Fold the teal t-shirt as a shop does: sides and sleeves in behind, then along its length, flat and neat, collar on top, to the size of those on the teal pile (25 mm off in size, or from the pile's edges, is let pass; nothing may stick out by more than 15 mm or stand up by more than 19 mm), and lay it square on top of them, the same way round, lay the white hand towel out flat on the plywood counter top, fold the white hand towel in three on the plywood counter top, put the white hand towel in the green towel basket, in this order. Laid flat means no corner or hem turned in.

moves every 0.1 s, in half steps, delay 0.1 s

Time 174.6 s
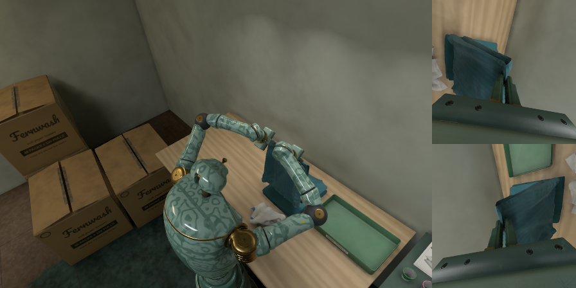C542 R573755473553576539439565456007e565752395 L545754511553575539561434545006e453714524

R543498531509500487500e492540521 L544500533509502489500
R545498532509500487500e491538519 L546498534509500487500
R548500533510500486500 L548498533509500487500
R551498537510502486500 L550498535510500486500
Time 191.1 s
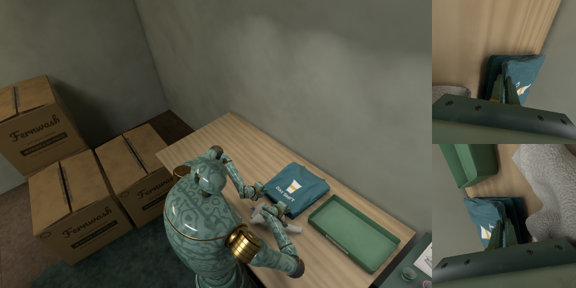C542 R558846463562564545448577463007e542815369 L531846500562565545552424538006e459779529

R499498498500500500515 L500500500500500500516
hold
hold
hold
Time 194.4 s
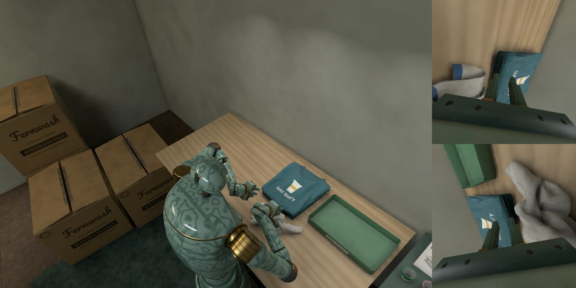C542 R545830453556572541442569458011e535820369 L518829491557572540559430541012e456772533

R544482522494500508500e527480527 L535482537494498508500
R549478524492500509500 L540480540494500508500
R557476528493500511500 L545478543493500511500
R559476530493500511500 L548478548491500511500
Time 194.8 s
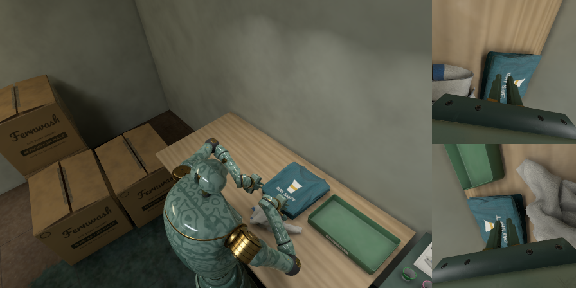C542 R556826458552577537437563455012e541815376 L526826499552577537563436545012e455766535

R562476531493500511500 L551476549491500511500
R564474530493500511500 L551474551493500511500
R564472532493500513500 L551474551491500511500
R564472532491500513500 L551474551491500511500
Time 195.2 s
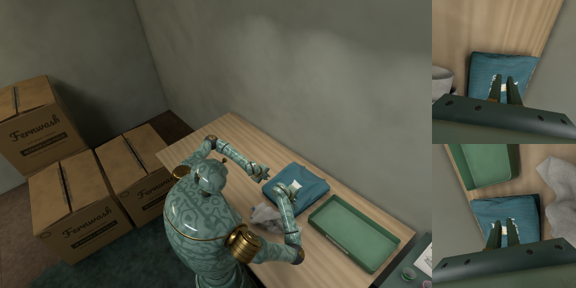C542 R570821465544584532432555451012e547807385 L537820511544584532568445549012e456761535

R564474530491500511500 L551474549493500511500
R559476528492500509500 L548476546493500511500
R556476527494500508500 L545476545493500511500
R551478524494500508500 L540478542494500508500
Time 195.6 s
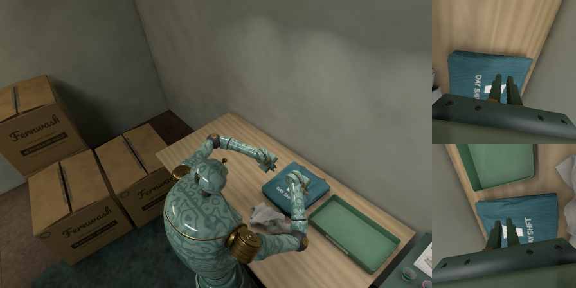C542 R584815472536589526427545448012e552797395 L549815521537589526572455552012e462758531

R547480523494500508500 L537480537496500508500
R539482519495500506500 L530484530495500506500
R532486515497500503500 L524486524497500505500
R517492507 L515490514499500503500
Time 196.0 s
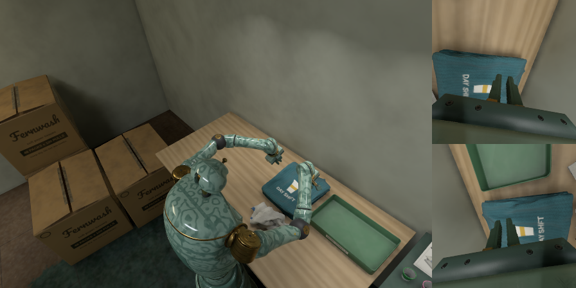C542 R594811477531593522425538446012e554787403 L556811529531592522575462554012e468757527

R504496501500500500500
hold
hold
R486512490497500503522 L486512490499500503522e495496504
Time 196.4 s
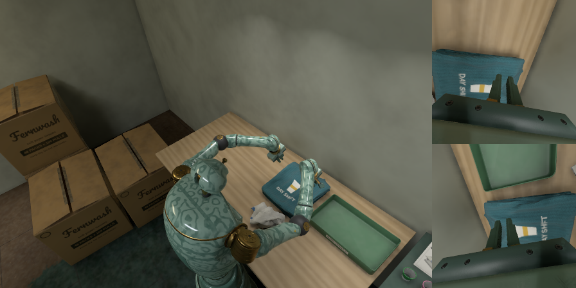C542 R595810478530593522425537446012e554787403 L558811530531593522575463554012e469757526

R471524480495500506500 L472524477496500508500
R458530473494500508500 L465528469494498508500
R455534470492500509500 L460534466493500511500
R453536469491500511500 L458536465491500511500
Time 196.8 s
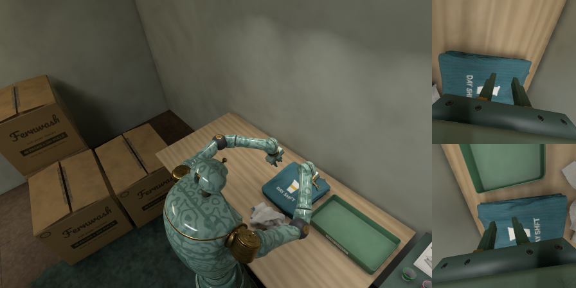C542 R589816473526595518423532445034e553793399 L552816525526595519577468556034e466758528

R450540465491500513500 L458540465491500511500
R448542466490500514500 L457542463490500514500
R450542467488500514500 L459542462490500516500
R455542470488500516500 L462542466490500516500
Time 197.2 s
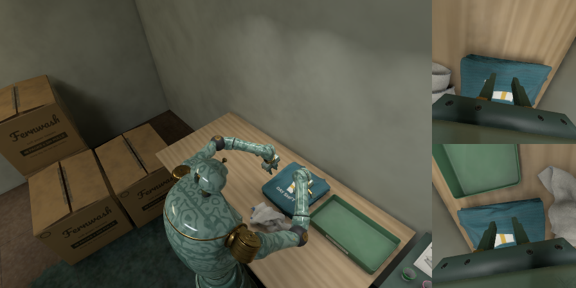C542 R578825466517598512421520443034e551799394 L543825517517598512579480557034e464761529

R459542475488502516500 L466542471490500516500
R469542480488502516500 L472540477488500516500
R476540484490500516500 L480538483488500516500
R485536492493498511500e487514506 L491536490491500511500
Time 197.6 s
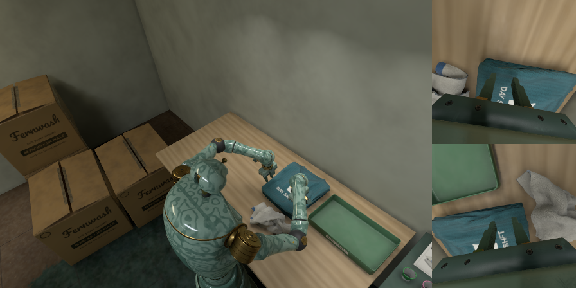C542 R570835461505600503418506442034e549802392 L536835512505600504581494558034e466766528

R494534495494500506500e486514509 L494534495495500506500
R497532499497500503500 L497530499499500503500
R500526500 L499528498
R500524500 L499524498
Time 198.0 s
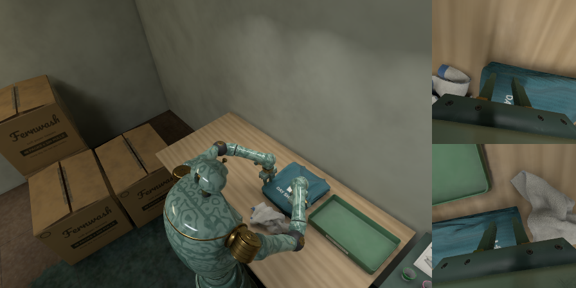C542 R569842460501600499419500442034e547804393 L535842511500600501581500558034e467770526

R499522498 L498522501
R497520499 L498520501
R498516501 L500516500
R500512500 L500512500
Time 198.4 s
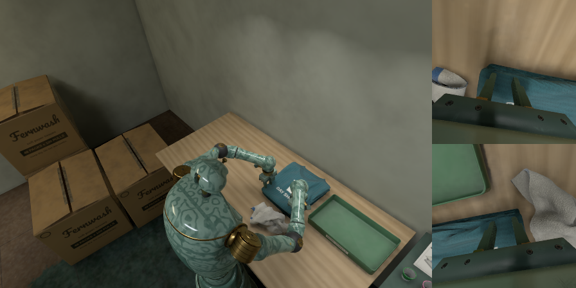C542 R569847460501600500419500442034e545806393 L535847511500600501581500558034e467773525

R500510500 L499510498
R499506498 L499506498
hold
hold
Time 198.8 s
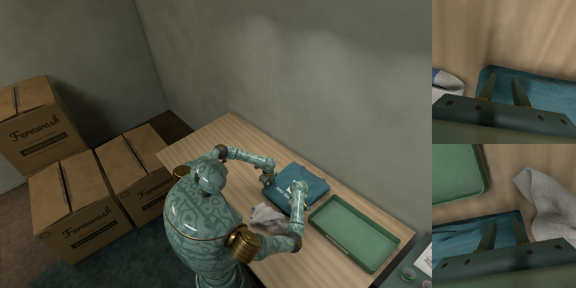C542 R569849460501600500419500442034e545807393 L535849511500600501581499559034e467774525

hold
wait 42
R500504500 L500504500
R500508500 L498508501
R498506501 L497506499
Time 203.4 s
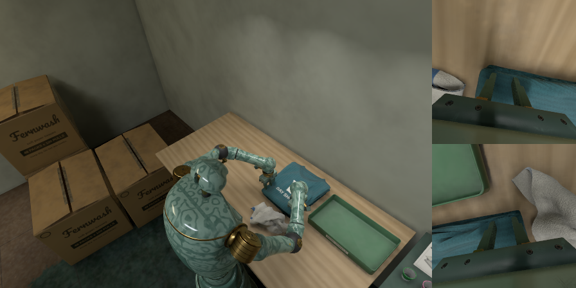C542 R569850460501600500419500442034e545807393 L535850511500600501581499558034e467774525

hold
L500502500
hold
hold
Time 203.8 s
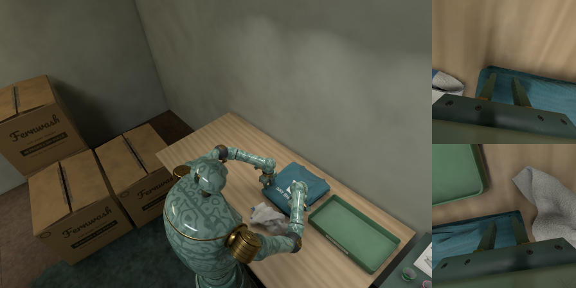C542 R569850460501600500419500442034e544807393 L535850511500600501581499559034e467775524

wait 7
R499486498 L499486498
R499472498 L499472498
R500468500501500502500 L500468500498500501500e502476506
R498470501 L500470500
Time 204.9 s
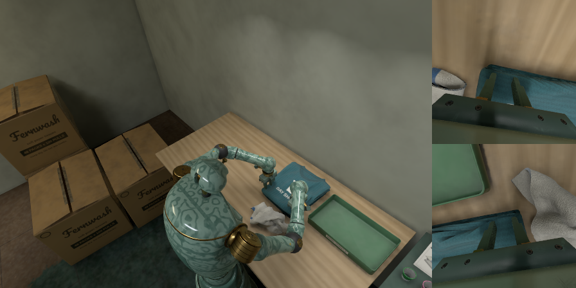C542 R569846460501600500419500442034e546805393 L535846511500600500581500558034e467772526

R500474500 L502472499
R500478500 L499478498
R497482499 L500482500
R500486500 L501486502
